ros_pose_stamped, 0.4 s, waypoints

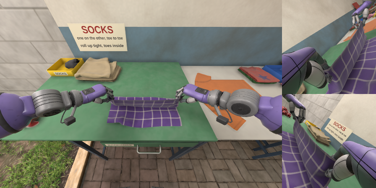R 468 -187 914, 30 30 -91, 64 64 42, 0, tips 14 45 123, 22 51 126, 4 51 125, -13 47 122. L 466 153 914, 30 -30 -91, -64 64 -42, 0, tips 13 -50 120, 21 -55 125, 4 -55 124, -13 -50 121. Base. Head 0 48. Camera 173 0 1285, 67 0 -74, 0 -100 0
right_pose: {position: {x: 0.4677, y: -0.1870, z: 0.9137}, orientation: {x: 0.374, y: 0.902, z: 0.200, w: 0.085}}
right_gripper: {position: 0.0000}
right_thumb: {thumb_x: 0.0138, thumb_y: 0.0453, thumb_z: 0.1234}
right_index: {index_x: 0.0223, index_y: 0.0512, index_z: 0.1259}
right_middle: {middle_x: 0.0044, middle_y: 0.0513, middle_z: 0.1250}
right_ring: {ring_x: -0.0127, ring_y: 0.0472, ring_z: 0.1218}
left_pose: {position: {x: 0.4659, y: 0.1533, z: 0.9142}, orientation: {x: -0.374, y: 0.902, z: -0.201, w: 0.084}}
left_gripper: {position: 0.0000}
left_thumb: {thumb_x: 0.0134, thumb_y: -0.0499, thumb_z: 0.1204}
left_index: {index_x: 0.0209, index_y: -0.0552, index_z: 0.1253}
left_middle: {middle_x: 0.0044, middle_y: -0.0549, middle_z: 0.1245}
left_ring: {ring_x: -0.0125, ring_y: -0.0499, ring_z: 0.1215}
base: {forward: 0.0000, left: 0.0000, turn_left: 0.000}
head: {pan: -0.001, tilt: 0.837}

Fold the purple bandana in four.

right_pose: {position: {x: 0.4398, y: -0.1854, z: 0.8883}, orientation: {x: 0.373, y: 0.902, z: 0.200, w: 0.084}}
right_thumb: {thumb_x: 0.0184, thumb_y: 0.0714, thumb_z: 0.1099}
right_index: {index_x: 0.0189, index_y: 0.0335, index_z: 0.1178}
right_middle: {middle_x: 0.0050, middle_y: 0.0432, middle_z: 0.1211}
right_ring: {ring_x: -0.0127, ring_y: 0.0479, ring_z: 0.1220}
left_pose: {position: {x: 0.4381, y: 0.1543, z: 0.8880}, orientation: {x: -0.374, y: 0.902, z: -0.200, w: 0.083}}
left_thumb: {thumb_x: 0.0196, thumb_y: -0.0755, thumb_z: 0.1050}
left_index: {index_x: 0.0199, index_y: -0.0346, index_z: 0.1156}
left_middle: {middle_x: 0.0049, middle_y: -0.0449, middle_z: 0.1196}
base: {forward: 0.0002, left: 0.0002, turn_left: 0.000}
head: {pan: -0.001, tilt: 0.835}
